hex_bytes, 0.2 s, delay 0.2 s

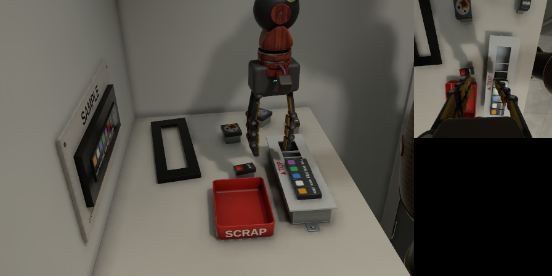R 113 440 737, -1 100 0, 99 1 14, 60. Camera 544, -3 50 87, 100 5 0

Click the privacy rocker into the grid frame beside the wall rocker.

83D7978EB80B7FC7CD8BD
